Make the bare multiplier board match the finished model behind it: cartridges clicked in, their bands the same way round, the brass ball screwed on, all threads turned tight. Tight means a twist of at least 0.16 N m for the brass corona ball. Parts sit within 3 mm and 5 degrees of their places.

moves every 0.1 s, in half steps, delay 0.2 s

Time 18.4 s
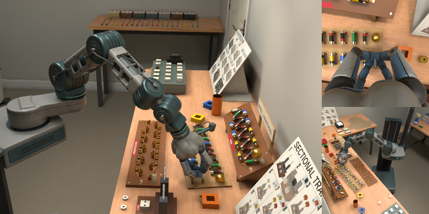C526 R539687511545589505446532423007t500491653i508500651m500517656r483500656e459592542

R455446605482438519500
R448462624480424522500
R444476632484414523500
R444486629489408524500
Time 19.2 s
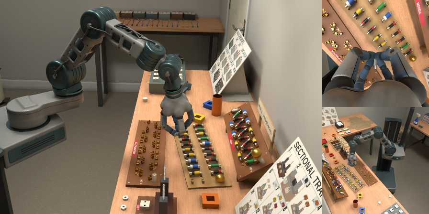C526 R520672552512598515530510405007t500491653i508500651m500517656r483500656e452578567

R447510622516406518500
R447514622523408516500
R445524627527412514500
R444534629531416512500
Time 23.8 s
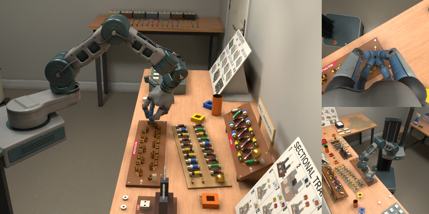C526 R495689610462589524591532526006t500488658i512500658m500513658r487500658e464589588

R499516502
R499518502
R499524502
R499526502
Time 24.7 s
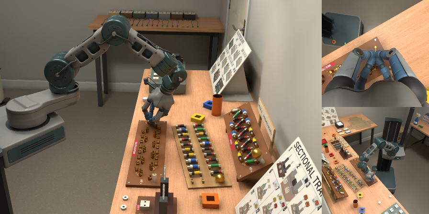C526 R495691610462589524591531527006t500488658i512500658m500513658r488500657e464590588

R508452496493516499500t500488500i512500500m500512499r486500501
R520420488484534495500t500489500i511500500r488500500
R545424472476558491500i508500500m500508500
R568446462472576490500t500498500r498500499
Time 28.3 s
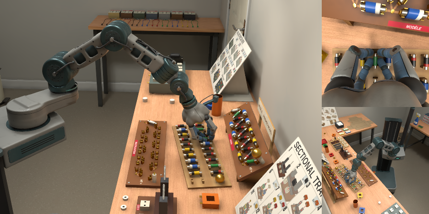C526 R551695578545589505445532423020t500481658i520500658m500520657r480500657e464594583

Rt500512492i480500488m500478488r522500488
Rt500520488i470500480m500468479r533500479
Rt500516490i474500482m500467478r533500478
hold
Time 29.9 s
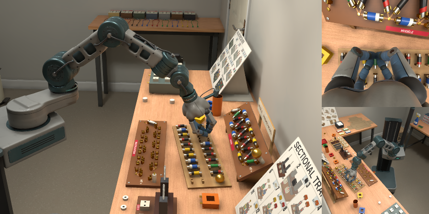C526 R551688578545589505445532423007t500490653i508500652m500517656r483500656e462591583

R447432522498490503500
R413440536496484505500e418448530
R386458548496480505500
R371480554493478502500
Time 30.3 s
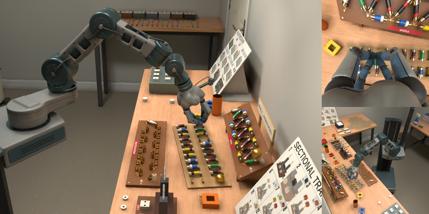C526 R543676582544590506449531420007t500490653i508500652m500517656r483500656e455583585

R367498555492476501500
R368522554498476499500
R376542550508476496500
R405564537512480494500
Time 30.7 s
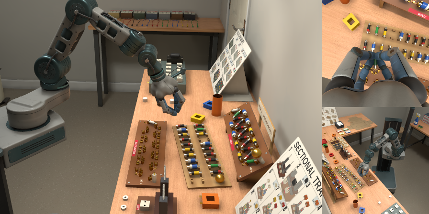C526 R516673593543590509463527411007t500490653i508500652m500517656r483500656e433573593

R437576524511484496500
R469566514507490498500
R489546504503494500500
R497526500
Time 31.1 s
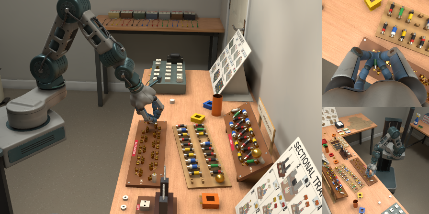C526 R498686601544587522476534409007t500490653i508500652m500517656r483500656e426572593

R498514499
hold
hold
hold
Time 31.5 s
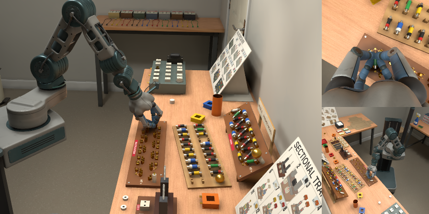C526 R498691601544587523478535409007t500490653i508500652m500517656r483500656e431574591

R500502500r532500478
R497506500
R497508500
R500508500
R500510500
R500510500
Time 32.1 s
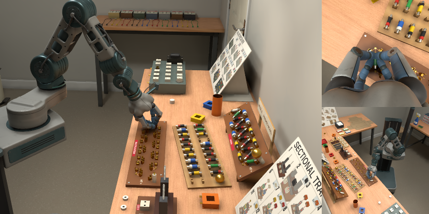C526 R497692601544587523478535409007t500490653i508500652m500517656r483500656e431575590

R500510500
hold
hold
R500504500t500507496i488500493m500483491r518500491
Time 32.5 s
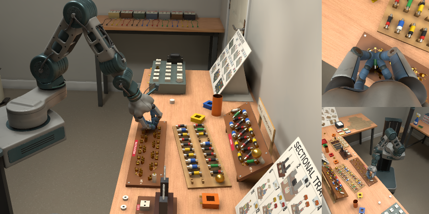C526 R497693601544587523478535409007t500491653i508500652m500517656r483500656e432575590

R500500500t500500499i500500499m500501500r499500500
Rt500498500i502500500m500502500r498500500
R498498499t500496500i504500500m500504500r496500500
R494484498496500505500t500497500i503500500
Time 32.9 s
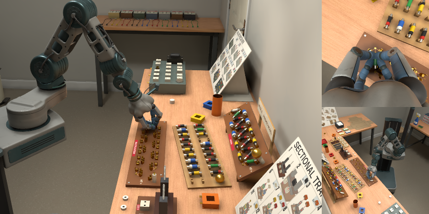C526 R497693601544587523478535409009t500490653i509500652m500518656r482500657e432575590

R491470495495500509500
R494476498497500508500t500499500r499500499
R500492497t500495502i506500502m500502500r498500500
Rt500493504i509500504m500502501
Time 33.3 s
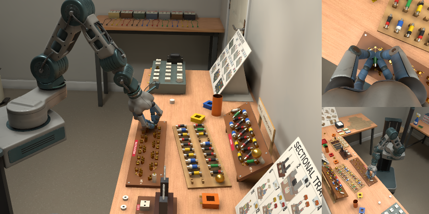C526 R496690601541589521477533408017t500486653i513500653m500521656r478500657e429573592

Rt500498504i503500504m500497501r503500501
Rt500506503i495500503m500490501r509500501
Rt500508501m500489501r510500501
Rt500505500i497500501m500495500r504500500
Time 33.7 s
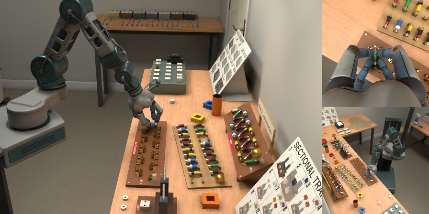C526 R496689600540589521476532408023t500480656i519500656m500522657r477500657e428573592

Rt500503500i497500500m500496500r505500500
Rt500506497i492500496m500491495r509500496
Rt500501500i498500500m500498500r503500500
R500506500
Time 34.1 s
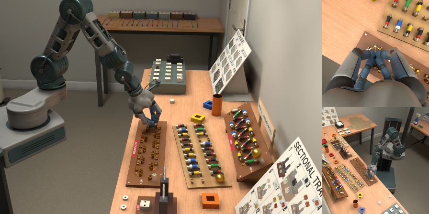C526 R496689600540589521476532408007t500487658i514500657m500514658r485500657e428573592

R502510501
R502514501
R502518501
R502524501r503500499
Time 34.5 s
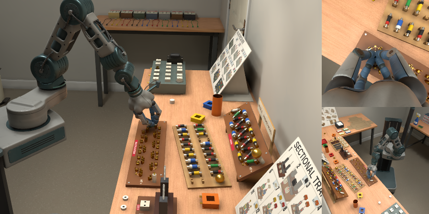C526 R496690600540589521476532408006t500488658i513500658m500513658r487500658e429573592

R502528501m500498499
R502524501
R500514500500498500500r503500499
Rm500498499r504500499
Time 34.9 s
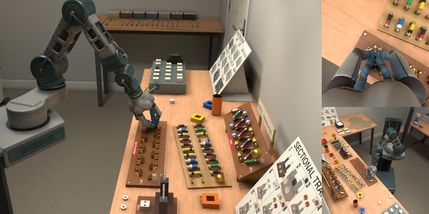C526 R497692601540589521476532408006t500488658i513500658m500512658r487500658e431574591

Rm500497499
R500512500
R502494501
R502480501t500494500i505500500m500503500r498500499
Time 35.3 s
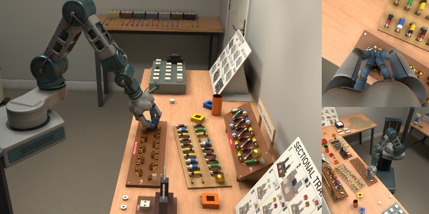C526 R497692601540589521477532408006t500488658i513500658m500513657r487500658e431574591

R506480502t500488500i511500500m500510499r491500499
R506490502m500511499r489500499
R506500502m500509500
Rr495500500
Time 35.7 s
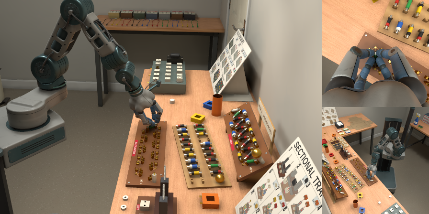C526 R497689601540589521477532408019t500480658i519500658m500518657r483500657e429573592

hold
hold
hold
R500484500
R505464497500502500500
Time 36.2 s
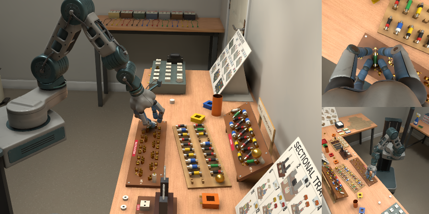C526 R498689601540589521477532408029t500476658i523500658m500524657r476500657e430573592

R522442479496510499500
R548432456490516500500
R577446431490524503500
R599472410493530502500
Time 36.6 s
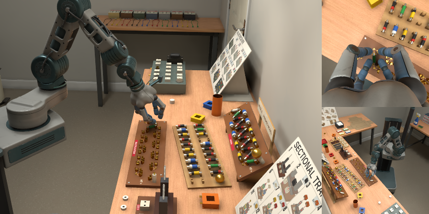C526 R500682599541589519474531408029t500476658i523500658m500524657r476500657e425570593

R608498399502530501500
R604516401507528498500e584544449
R587544416508524496500e581552449
R564566438507518495500e572550455
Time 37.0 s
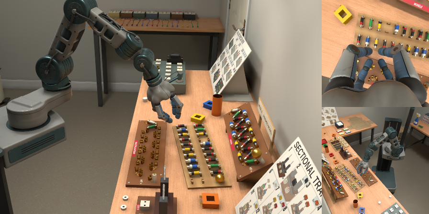C526 R519675581541591507456527414029t500476658i523500658m500524657r476500657e435573589

R536562467504512495500
R513546487501506496500
R500522500
R499508502
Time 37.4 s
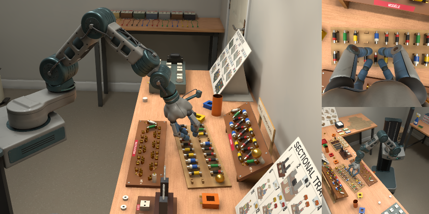C526 R533686567544590505445531423029t500476658i524500658m500524657r476500657e450583579

hold
hold
hold
R500500500
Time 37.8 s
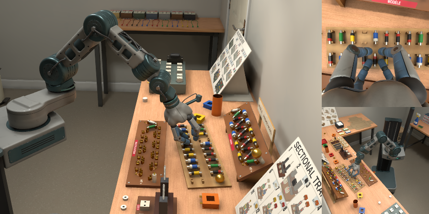C526 R533689567545589505445532423029t500476658i524500658m500524657r476500657e451584579

R500508500500502500500
R500522500
R499528502
R500528500
R497520500
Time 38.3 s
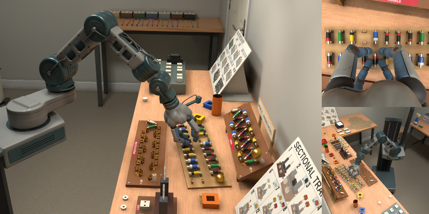C526 R533691567545589504444532423029t500476658i524500658m500524657r476500657e452585579

R500508500
hold
Rt500506500i494500500m500497501r504500501
Rr508500501
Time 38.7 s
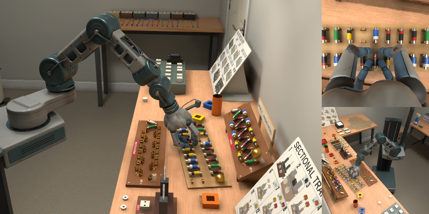C526 R533695567545589504444532423028t500476658i524500658m500523657r477500657e454587578

Rt500506500i494500500m500497501r503500501
Rt500502499i498500499m500499500r500500499
Rt500506497i490500495m500491496r508500495
Rt500513492i479500487m500479488r520500488
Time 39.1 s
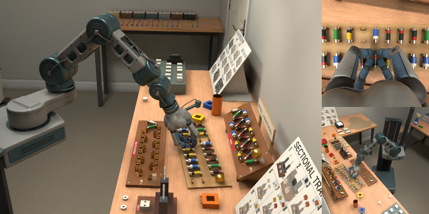C526 R533695567545589504444532423020t500482658i518500658m500520657r481500658e454587578

Rt500520487i470500479m500469479r532500479
Rt500517489i474500481m500468478r532500478
Rt500513492i479500484r532500478
R500492500m500470479
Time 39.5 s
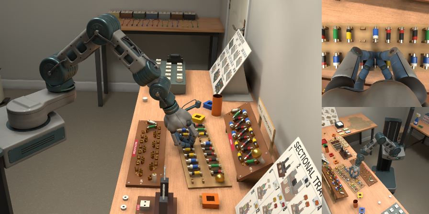C526 R533695567545589504444532423007t500491652i507500652m500517656r482500656e454587578

R500480500
R500468500
R500464500m500470480
R500476500
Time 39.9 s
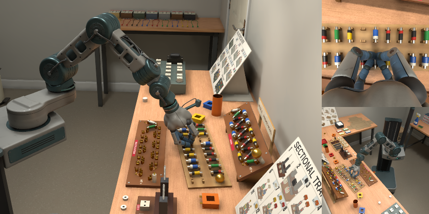C526 R533693567545589504444532423007t500490653i507500651m500516655r483500656e453586579

hold
hold
hold
R497486500503502500500
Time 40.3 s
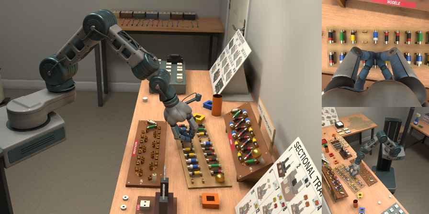C526 R533688567545589504444532423007t500490653i507500651m500516655r483500656e451583579

R495470503504506501500
R475450516508514503500t500514491
R450442532511524506500
R416454551518536506500
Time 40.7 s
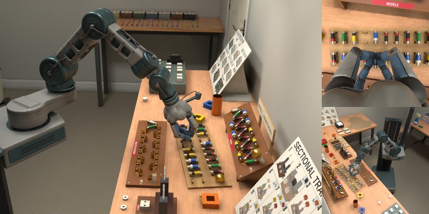C526 R533685567545589505443533425007t500490653i507500651m500516655r483500656e449582580

R394476564522548507500
R385502572514556501500
R389526570502556497500
R413550556492548491500
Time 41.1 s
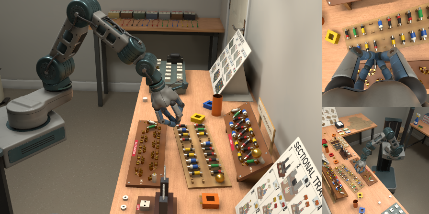C526 R517676577543590505425539446007t500490653i507500651m500516655r483500656e434573588

R444566535485538490500m500471480
R472560519489524494500
R488542509495512496500
R497524500
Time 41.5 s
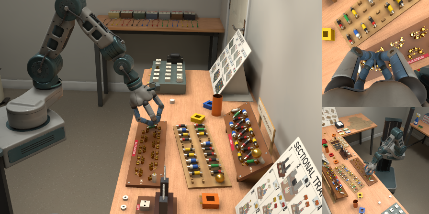C526 R498685588547587486413543475007t500490653i507500651m500516655r483500656e423572601

R500514500
hold
hold
hold
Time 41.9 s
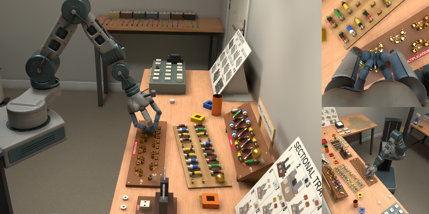C526 R497691589547586482413544478007t500490653i507500651m500516655r483500656e426575604

R500502500
R500506500
R500508500500502500500
R500508500
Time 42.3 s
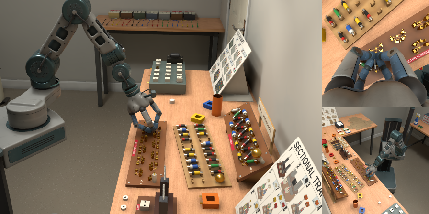C526 R497692589547586482413543478007t500490653i507500651m500516655r483500656e426575604

R499510502
R499512502m499471480
Rm499471480
Rm499471480
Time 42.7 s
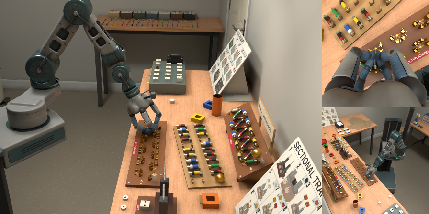C526 R497693589547586482413544479008t500490653i507500651m500516655r483500656e428576604

Rm499471480
Rm499471480
Rt500511494i484500489m499477486r525500485
R499504502t500504498i494500497m500492496r509500496
R499500502t500499500i501500500m500501500r499500500
R499500502t500497500i503500500m500503500r497500500
R499498502498498503500t500496500i504500500m500504500r496500500
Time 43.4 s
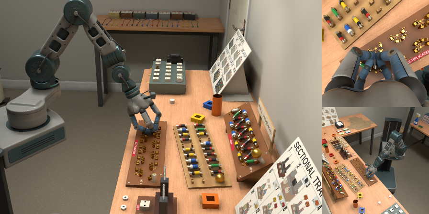C526 R497693589548586482413544479008t500489653i507500652m500517656r482500656e428576604

R500484503492496514500
R502470504485496522500
R503476502488498516500
Rt500495501i507500502m500501500r499500500
